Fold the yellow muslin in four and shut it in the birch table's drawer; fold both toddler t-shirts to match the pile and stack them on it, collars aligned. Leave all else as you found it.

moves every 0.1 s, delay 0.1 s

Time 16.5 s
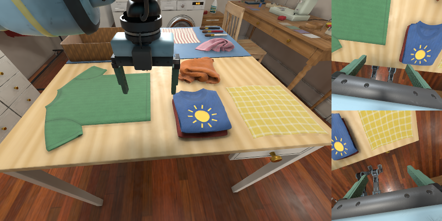C548 R587536292500600500600500498110e627488226 L489552319500600501600500498110e417511295

hold
B500499500
B500497500
B500494501
B500490502
B501487502
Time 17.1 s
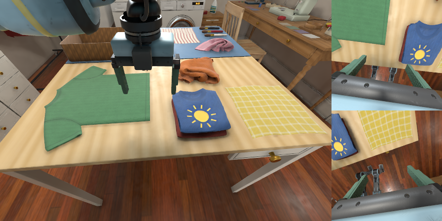C548 R587536292500600500600500498110e628488226 L489552319500600501600500498110e417511295

B501484502
B501481502
B500478503
B500475503
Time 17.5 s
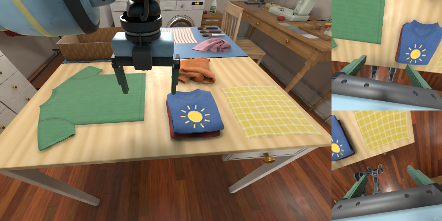C548 R587536292500600500600500498110e629488226 L489552319500600500600500498110e418511295

B501473504
B501471504
B501469504
B501466504
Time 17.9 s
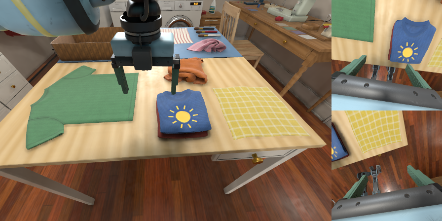C548 R587536292500600500600500498110e629488226 L489552319500600500600500498110e418511295

B501465505
B501464505
B502462505
B502461505
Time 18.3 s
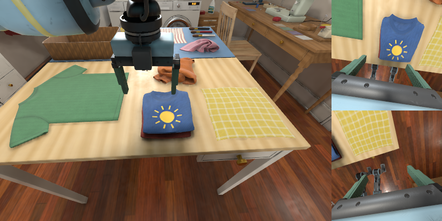C548 R587536292500600500600500498110e629488227 L489552319500600500600500498110e419511295

B501461505
B501461505
B501460505
B502460505
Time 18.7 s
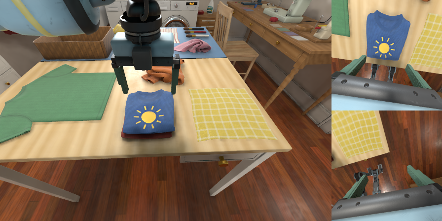C548 R587536292500600500600500498110e627488226 L489552319500600501600500498110e417511295

B502461505
B501462505
B501463505
B501464505
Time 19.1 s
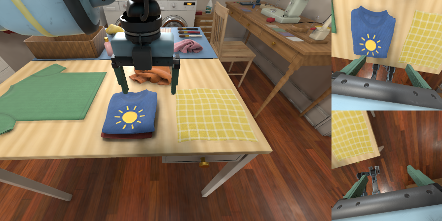C548 R587536292500600500600500498110e629488226 L489552319500600500600500498110e419511295

B501465505
B501467505
B501468504
B501471503
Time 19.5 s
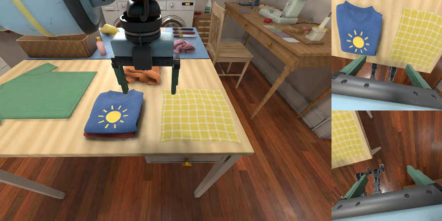C548 R586536292500600500600500498110e629488226 L489552319500600500600500498110e418511295

B501473503
B501476504
B501479503
B501482502
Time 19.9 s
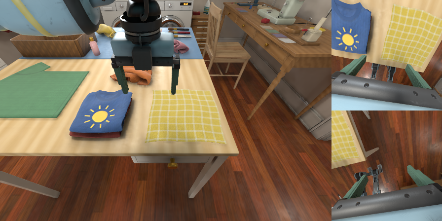C548 R586536292500600500600500498110e628488226 L489552319500600500600500498110e417511295

B500484502
B500487502
B500490502
B500494501
